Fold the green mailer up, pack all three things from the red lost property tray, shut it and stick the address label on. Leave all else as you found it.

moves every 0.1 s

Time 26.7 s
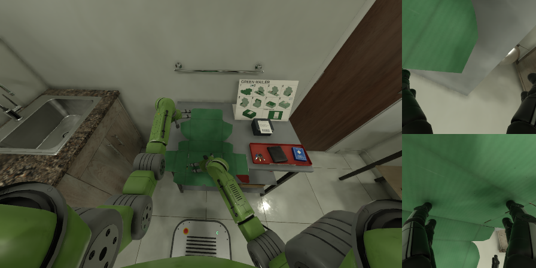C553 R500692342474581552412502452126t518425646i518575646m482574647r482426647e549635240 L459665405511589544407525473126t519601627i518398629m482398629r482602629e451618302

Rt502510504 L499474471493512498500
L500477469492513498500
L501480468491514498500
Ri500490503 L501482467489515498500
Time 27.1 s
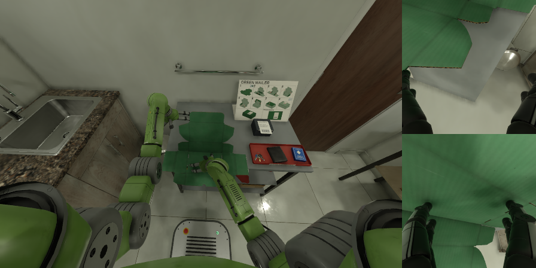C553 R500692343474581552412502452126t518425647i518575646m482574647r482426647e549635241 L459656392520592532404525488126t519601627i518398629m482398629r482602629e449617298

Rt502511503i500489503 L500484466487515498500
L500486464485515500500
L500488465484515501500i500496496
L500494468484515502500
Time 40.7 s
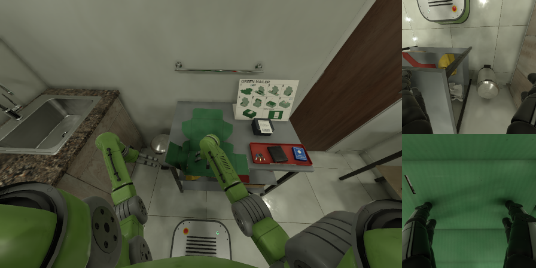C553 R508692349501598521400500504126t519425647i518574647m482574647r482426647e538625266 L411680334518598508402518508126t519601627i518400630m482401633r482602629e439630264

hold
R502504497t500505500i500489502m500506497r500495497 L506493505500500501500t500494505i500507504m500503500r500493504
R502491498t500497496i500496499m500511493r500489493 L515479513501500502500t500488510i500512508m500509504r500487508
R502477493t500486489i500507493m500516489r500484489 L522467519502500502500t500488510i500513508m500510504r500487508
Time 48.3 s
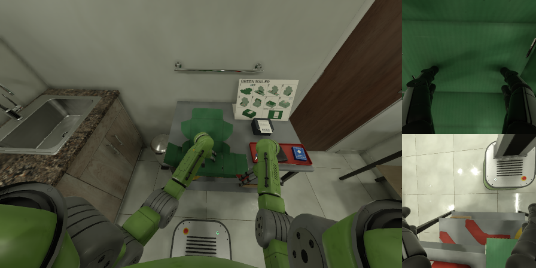C553 R577686308512593466401513501126t519399627i518602628m482601629r482397629e551619255 L501691351502598521400500506114t519565649i518435650m482426647r482574647e463632271

R469506491491500500500e496499503 Lt499505499i500501500
R468506510498500500500e496499507 L493520498t499506498i500498500
R483503528502500500500e500498518 Lt500507498i500496500
R495501540505500500500 Lt500507498i500496499
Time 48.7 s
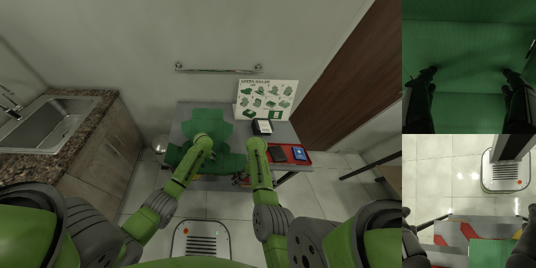C553 R568687314512593465401513501126t519399627i518602628m482601629r482397629e551618259 L501691352502598522400501506122t517571647i518432649m482426647r482574647e463632271

R498500543506501500500 Lt501506498i500496499
R497501542505501500500m500502499 Lt501505498i500495498
R496500541 L497518497500500502500t502503499i500495499
R491499536503500500500m500502499 Lt502501500i500494499
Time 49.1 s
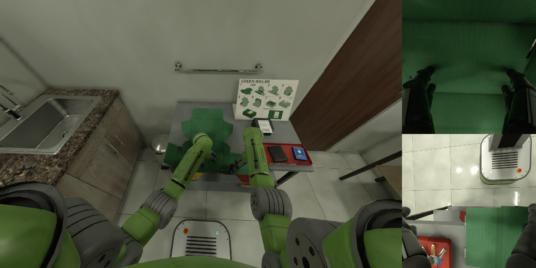C553 R566687330512594469401513502126t519399627i518602628m482602629r482397629e551618272 L501692351503598521400501506126t518577645i518427647m482426647r482574647e462632270

R484499528505500500500 Li500495499
R474500517509500499500m500501498 Lt502498501i500498499
R464500508513500499500 Lt501496502i500501500
R469499502512500499500m500500499 Lt501496502i500502500
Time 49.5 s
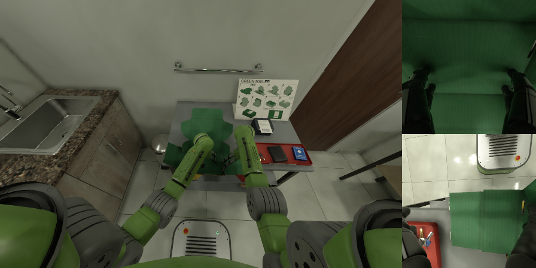C553 R555687336513598482401514504126t519399627i518601630m482601629r482397629e548618272 L501692351501598522400500506126t518577645i518422645m482426647r482574647e463632270

R484499500 Lt501495502i500503501
R507499501i500502498m500501499 Lt502495502i500504502
R527499502i500503498 Lt502495502i500505502
R538495503i500502498 Li500506503
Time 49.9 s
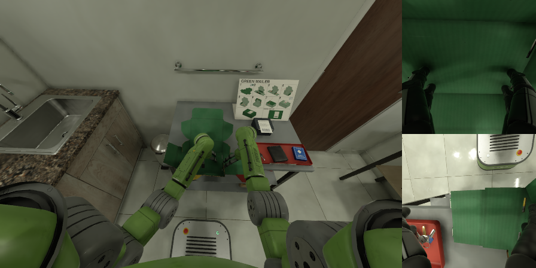C553 R560687336513598485401514504126t519399627i518603628m482601630r482397629e548619269 L501692351501598522400499506126t518576645i518422645m482426647r482574647e463632270

R540490502 Lt502494503i500507503
R536482500i500499500 Li500508504
R532475500 Lt502493503i500509504
R520475503499509502500 Li500510504
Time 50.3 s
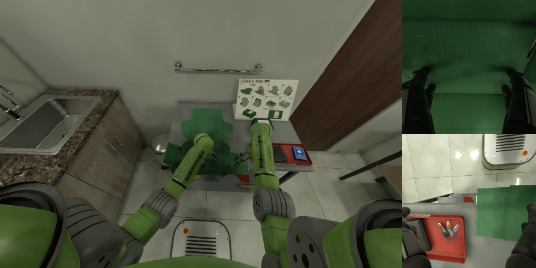C553 R574679337512598485401513505126t519399627i518600630m482601630r482397629e552617270 L501692351501598522400499506126t518577646i518422645m482426647r482574647e463632271

R504481508497522505500 Lt502492503i500510504
R493488511495532508500 Li500511504
R488492512494535509500e512481526 Li500512504
R488494512494535510500e513486523 Lt502491503i500513504
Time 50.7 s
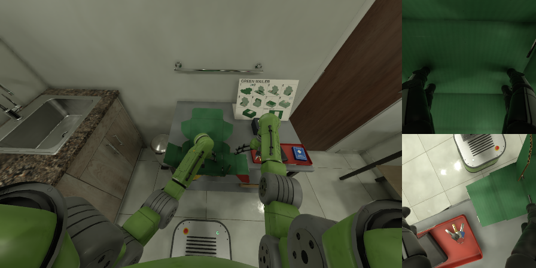C553 R571674341493597477412504547126t519399627i518600630m482601630r482397629e557609279 L501692351501598522400499506126t518577646i518422645m482426647r482574647e463632270

R487496512494534511500e513492519
R488499512493533513500e516495519 Lt502490503i500514505
R487502512491531517500e519500520 Li500515506e497506495
R487504512489529521500 Lt502489504i500516506
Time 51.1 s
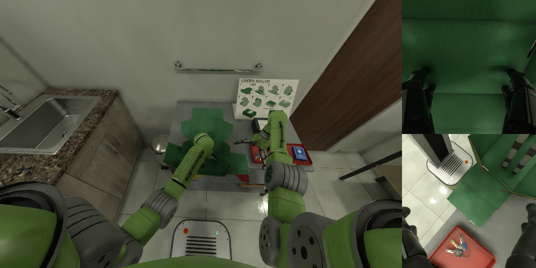C553 R566673345463590476441497581126t519399627i518600630m482601630r482397629e563606287 L501692351501598522400499506126t518577645i518422645m482426647r482574647e463632270

R486506512489528522500 Li500517506
R485509512489528522500 Lt502488504
R485512512490528521500 Li500518507
R488510509493521516500 Lt502487505i500519507
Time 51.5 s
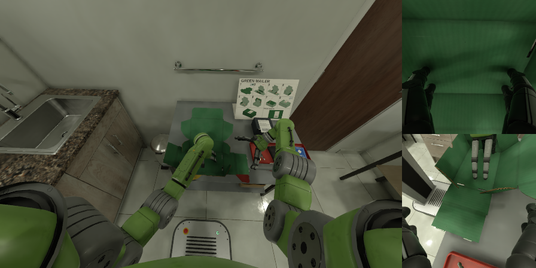C553 R559676350430570484477500597126t519399627i518600630m482601630r482397629e571605295 L501692351501598522400500506126t519577645i518422645m482426647r482574647e463632270

R494506505497510508500 Li500520507
Lt502486505
R499500500 Li500521506
hold
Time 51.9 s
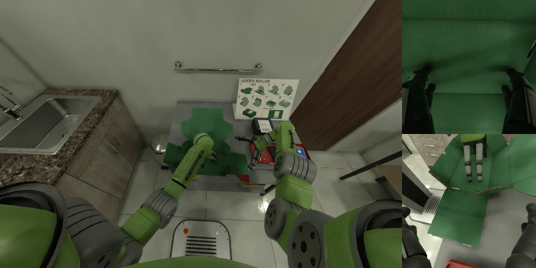C553 R558677351427567486482500598126t519399627i518600630m482601630r482397629e573606295 L501692351501598522400500506126t519577646i518423645m482426647r482574647e463632270

Lt501485505i500522507
R494511501500501500500e497514498 Li500523507e497504496
R486528501500502501500 Lt501484505i500524507
R475536500
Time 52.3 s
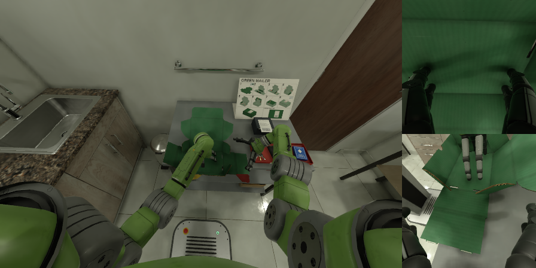C553 R555683351426566487483500599126t519399627i518600630m482601630r482397629e572610295 L501691351501598522400500506126t518577646i518423645m482426647r482574647e463631270

R468530501500501501500 Lt502483505i500525507
R461520499500501502500 Li500526507
R456510497500501504500
R462504491499503506500 Lt502482505i500527507
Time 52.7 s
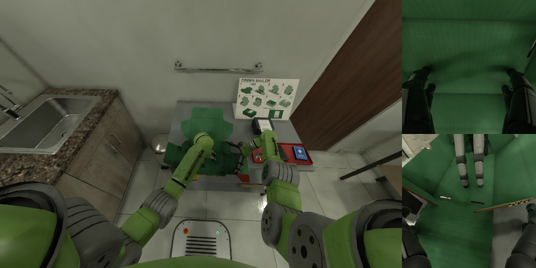C553 R539690350423563487484500599126t519399627i518600630m482601630r482397629e566616293 L501691351501598522400500506126t519577646i518423645m482426647r482574647e463631270

R476500485499505506500 Li500527507
R488500479500507503500 Li500528507
R492499478501507499500 Lt501481506
R491500481500508496500i500503498 Li500529507
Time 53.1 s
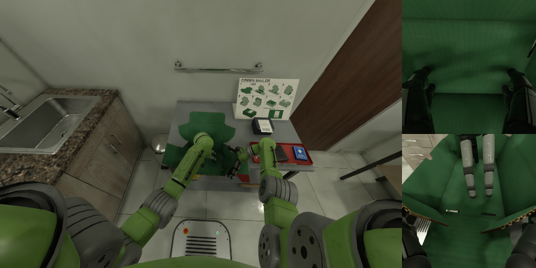C553 R534690343421562496494500600126t519399627i518602629m482601630r482397629e561620281 L501691351501598522400500506126t519577645i518423645m482426647r482574647e462631270

R488499486499512493500 Lt501480506i500529507
R489497494500511490500 Lt501479506i500530507
R495493502500506488500i500498502
R501490509500501487500i500496503
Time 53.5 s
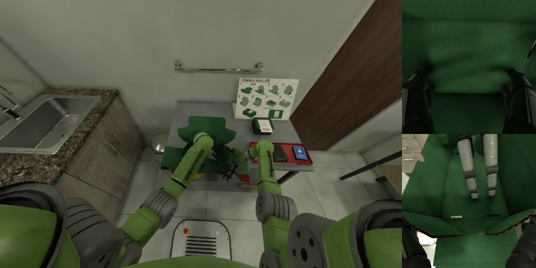C553 R532688342431572505507500600126t518399627i518606626m482601630r482397629e555620269 L501691351501598522400500506126t518577646i518424646m482426647r482574647e463631271

R503489512499499486500 Lt502478507i500530508
R502492509499499489500i500496503 Li500531508
R500495505500499494500
Lt502478506
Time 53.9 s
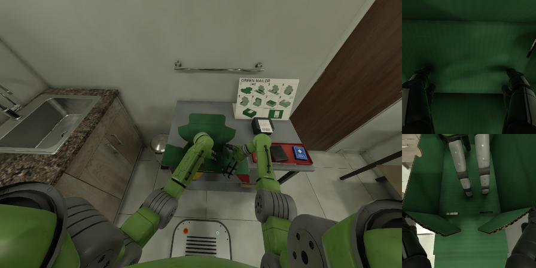C553 R533686344440580504507500600126t518399627i518601629m482601630r482397629e554618269 L501691351501598522400500506126t518576646i518424646m482426647r482574647e463631270

Li500532507
Rm500500501 Lt501478506
Ri500501500m500490508r500512509 Li500532507
Rm500484511r500516512 Lt501477506i500532507
Ri500499501m500483511r500517511 Li500533507
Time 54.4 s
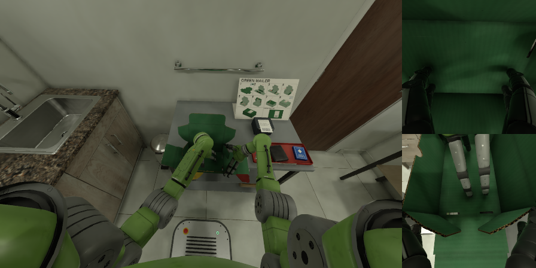C553 R533686344440580504507500600126t518399627i518603628m482593636r482406636e554618269 L501691351501598522400500506126t518576646i518425646m482426647r482574647e462631270

Ri500497502m500484509r500515509
Rm500486506r500511505
Rm500490504r500509504
Ri500499500m500492502r500507502 Li500533507
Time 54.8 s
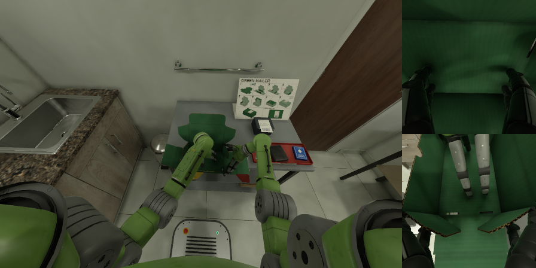C553 R533686344440580504507500600126t518399627i518601630m482575645r482422644e554618269 L501691351501598522400500506126t518576646i518425646m482426647r482574647e462631270

Rm500493502r500507502
Rm500493501r500506501
hold
Li500534507
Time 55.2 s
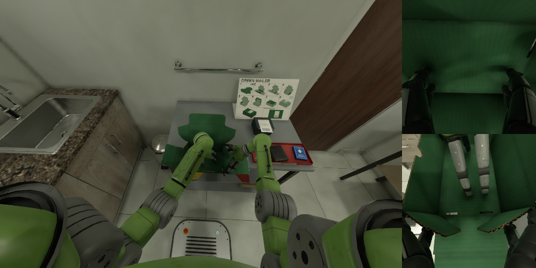C553 R533686344440580504507500600126t518399627i518599630m482566647r482430646e554618269 L501691351501598522400500506126t518576646i518425646m482426647r482574647e462631270

hold
Ri500499501m500498500r500503501
Rm500494500r500506501 Lt502477505
Rm500494500
Ri500498502r500505500
Ri500497502m500498500r500505499 Li500534507
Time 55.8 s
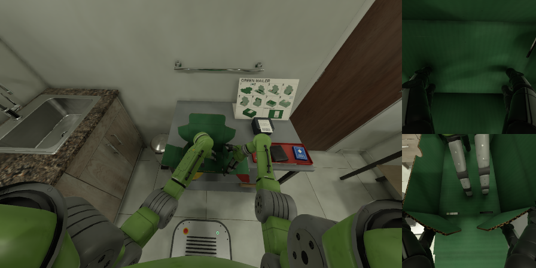C553 R533686344440580504507500600126t518399627i518600630m482560647r482436647e554618269 L501691351501598522400500506126t519575646i518425646m482426647r482574647e462631270

hold
Rr500505499
Li500535507
Lt501478506
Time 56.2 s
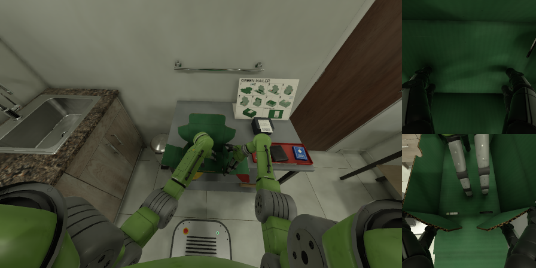C553 R533686344440580504507500600126t518399627i518599631m482560647r482441646e554618269 L501690351501598522400500506126t519575646i518426647m482426647r482574647e462631270

hold
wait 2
R498500501
R496504501500499503500
R494508500501499507500
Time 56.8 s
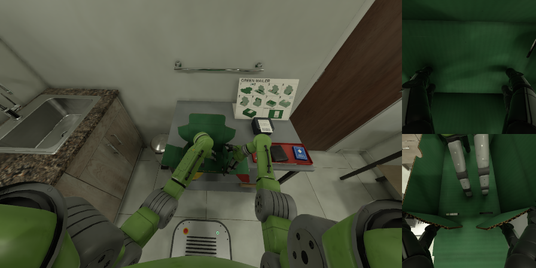C553 R532687344437578504507500600126t518399627i518599631m482560647r482441646e554618270 L501690351501598522400500506126t519575646i518426647m482426647r482574647e462631271

R495512500 Lt501479506
R496513500 L494514496i500534506
R497509500m500499500r500499501 L493502496
Rm500499500r500502503 L491488495
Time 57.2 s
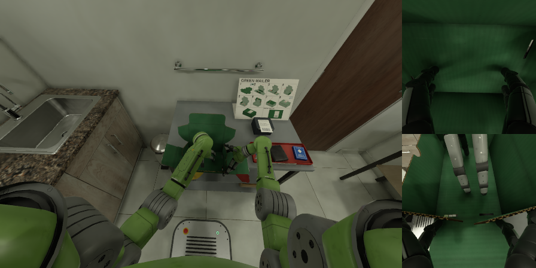C553 R532688345435576505507499600126t518399627i518599631m482559646r482440645e555620271 L500689350501598521400500506102t519561651i518443651m482426647r482574647e462631270

Rr500506504 L489470491t501488503i500522504
R497509498m500500501r500507504 L487453486t500507498i500496500
Rm500502501r500509504 L482451484500500500500t499517495i500475496
Rm500504501r500511503 L475457487499500500500t499516495i500472494
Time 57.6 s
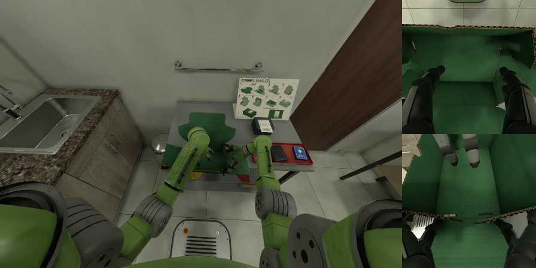C553 R532688345435576504506500600126t518399627i518599631m482558647r482439648e555619271 L494672344502598522400500506110t519567649i518441651m482426647r482574647e459628265

L465466494497500499500t499510497i500480495
Rm500502499r500501498 L455473498496500499500i500490497
Rm500502498r500498497 L447479501496500498500i500496498
Rm500503498r500496496 L442482502497500498500
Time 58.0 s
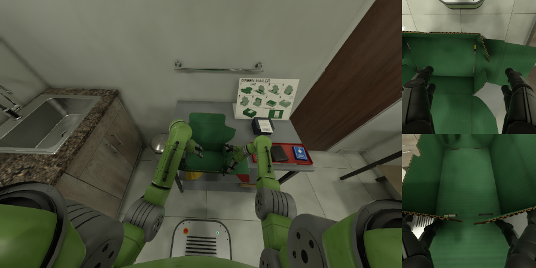C553 R532688345435576505507500600126t518399627i518599631m482558646r482439645e555619270 L477662343504598518400503506126t518574647i518427647m482426647r482574647e454624262

Rm500504499r500500498 L440486502497500499500
Rm500505500r500502500 L440490502496500499500
R498508497499499500500m500504501r500505503 L440495501496500499500
L440498501496500499500
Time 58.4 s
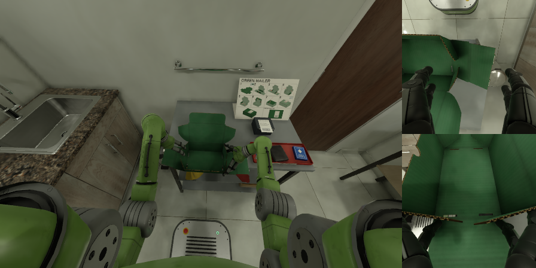C553 R532688345435575505507499600126t518399627i518599631m482558646r482439645e555620270 L453658343507599513400506506126t518574647i518426646m482426647r482574647e450621262

L440501501496500499500
Rm500501500r500503502 L440502501496500499500e486499512
Rm500502500r500504503 L441505500497500500500e485501513
Rm500503501r500506504e499503500 L443509500497500500500e483502515
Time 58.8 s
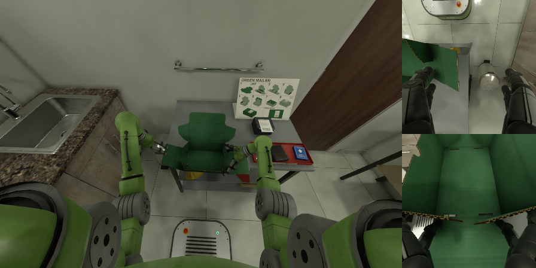C553 R532687345435576504506500600126t518399627i518599631m482558646r482439646e555619270 L429659343509599508401509506126t518574647i518426646m482426647r482574647e444620266

Rm500504501r500507504 L455519501496500500500
Rr500509504 L469529502495500501500
Rm500506500r500510502 L482536502495500501500
L491538502496500501500
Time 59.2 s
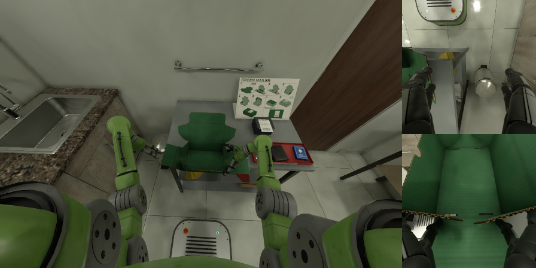C553 R533687345435576504506500600126t518399627i518599631m482558648r482440648e555618271 L417671343510599501401510506126t518574647i518426646m482426647r482574647e439622272

L504539501
L515534500
L523514499500500501500
L526492499
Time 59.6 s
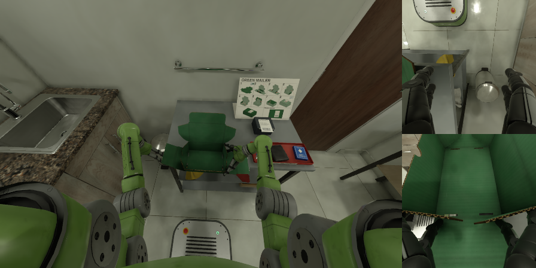C553 R533687345435576504506500600126t518399627i518599631m482559648r482440648e555618271 L423680343509600500401509506126t518574647i518427647m482426647r482574647e441627271

L526479499
L524475499
L524477499i500498500
L526480499i500499500
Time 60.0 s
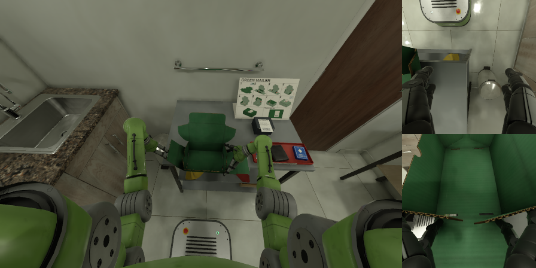C553 R532687345435576504506500600126t518399627i518599631m482559648r482441648e555618271 L433670342508600500401508506126t518574647i518426647m482426647r482574647e444623269

L529484499
L529487499
L519493499
hold
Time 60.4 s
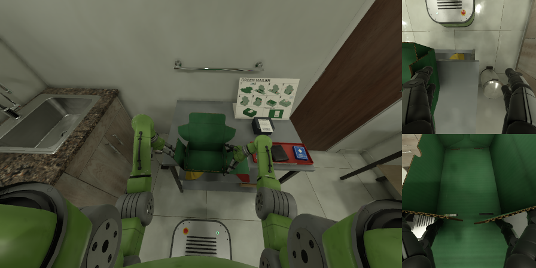C553 R532687345435576504506500600126t518399627i518599631m482559648r482441648e555618271 L443666342508600500401508506126t518574647i518426647m482427647r482574647e446620268

L501501501
hold
L501501501t500497500i500503500m500502500r500497500
L506498500t500492500i500508500m500508500r500492500
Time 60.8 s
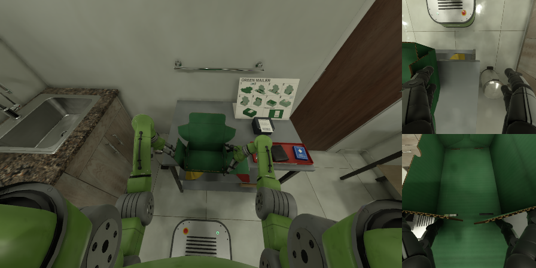C553 R533687345435576504506500600126t518399627i518599631m482559648r482441648e555618271 L443666342509600500401509506126t518572647i518429647m482428647r482572647e447620268

L513497500t500489500i500511500m500511500r500489500
L518496500t500490499i500510499m500510499r500489499
L520497499t500492499i500510499m500510499r500490499
L519498499501500499500t500494499i500510499m500510499r500489499
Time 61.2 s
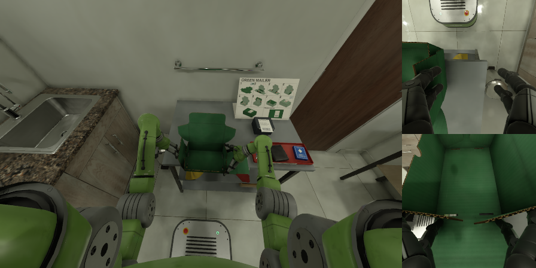C553 R532687345435576504506500600126t518399627i518599631m482559648r482441648e555618271 L451664341509600500401509506099t518559647i518443647m482443647r482557646e448619267

L518500499501500498500t500495500i500512500m500511500r500488500
L516502499502500496500t500494500i500512500m500512500r500487500
L515503500503500495500t500492500i500513500m500512500r500487500
L515504500504500495500t500491500i500512500m500512500r500488500
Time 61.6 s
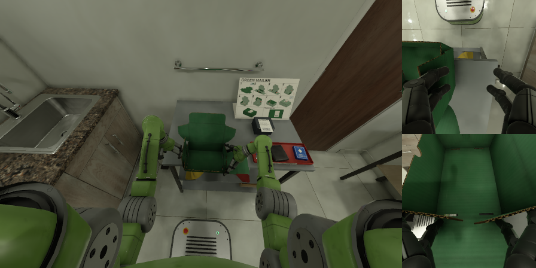C553 R532687345435576504506500600126t518399627i518599631m482559648r482441648e555618271 L458665341514599504401514506076t518550646i518458646m482458647r482542646e449620265

L514504499503500495500t500491500i500512500m500512500r500488500
L512502499t500491500i500505500m500505500r500495500
L509500500501501498500t500491500i500505500m500505500r500495500
L507500501t500490500
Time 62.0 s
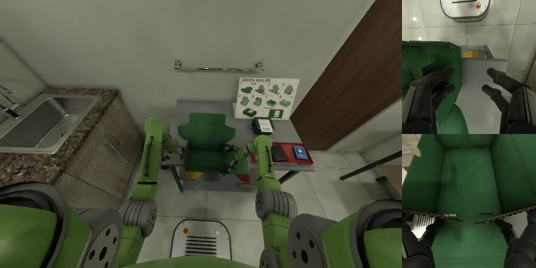C553 R532687345435576504506500600126t518399627i518599631m482559648r482441648e555618271 L462665341518598506402517507055t518539646i518467647m482467647r482533646e450621262

L504500501t500497500i500507499m500507499r500493499
L502500501t500487497i500521494m500522494r500478494
Lt500476493i500534487m500534487r500465487
Lt500499501i500492502m500493502r500507502
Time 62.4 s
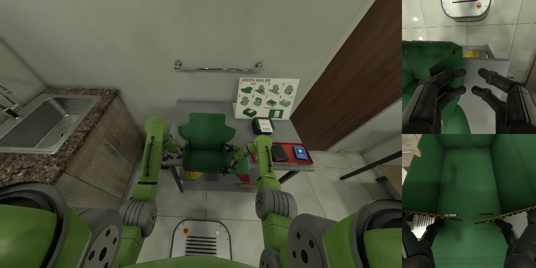C553 R532687345435576504506500600126t518399627i518599631m482559648r482441648e555618271 L463665341518598506402517507010t518519642i518492639m482492639r482508639e450621262

Lt500508503i500478506
Li500469507
Li500480502m500491501
Li500487501r500503500
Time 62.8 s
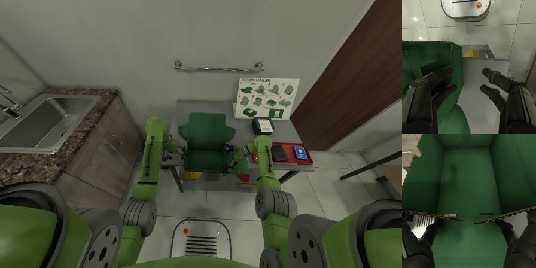C553 R532687345435576504506500600126t518399627i518599631m482559648r482441648e555618271 L463665341518598506402517507052t518531647i518463647m482469647r482531647e450621262

hold
Li500497500
Li500500499
L500501501i500502499
L500501502i500503499
Li500503500
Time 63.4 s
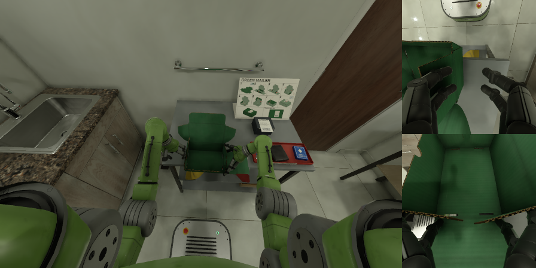C553 R532687345435576504506500600126t518399627i518599631m482559648r482441648e555618271 L463665341518598506402517507053t518531647i518462647m482469646r482532647e450621263

Li500504500
Li500504500
Li500503500
Li500503500
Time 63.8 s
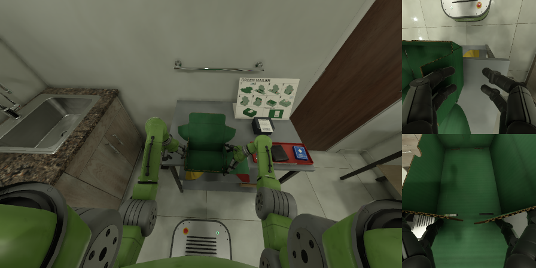C553 R532687345435576504506500600126t518399627i518599631m482559648r482441648e555618271 L463665341518598506402518507048t518531647i518467647m482469646r482532647e450621263

hold
hold
Rt500503504i500496504m500500498r500500498
Rt500510510i500491507
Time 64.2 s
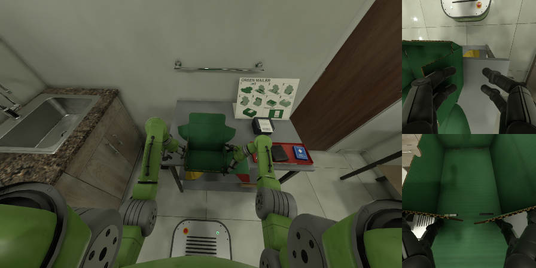C553 R532687345435576504506500600126t518399627i518599631m482559647r482441647e555618271 L463665341518598506402517507046t518531647i518469647m482469646r482532647e450621263

Rm500501497r500499497
Rr500501499
Rm500502500r500503501
Rm500502502r500505503
